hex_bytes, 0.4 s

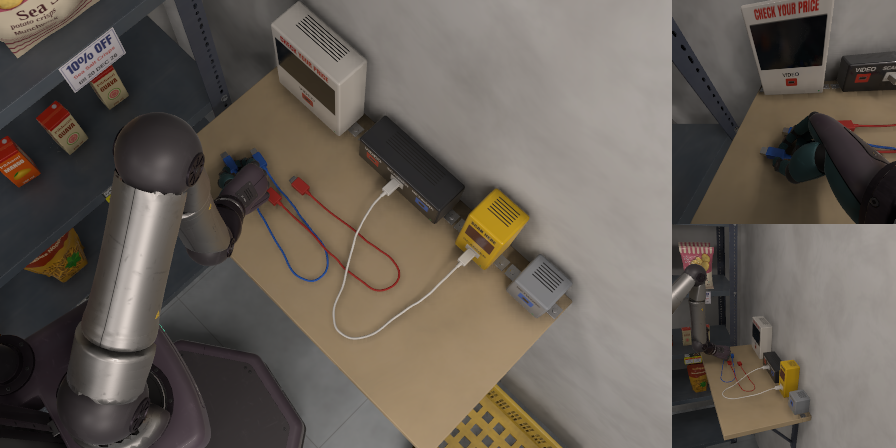R -198 1262 536, -38 73 57, 83 0 55, 2, tips 17 35 124, 16 61 125, 6 44 72, -10 40 64, -21 39 57. Camera 1275, 0 95 32, 100 0 0

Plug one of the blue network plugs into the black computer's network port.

87083271F7BF816836FFF7F477E83C7E688583B8028047C58027FF7C97FB80B7D7
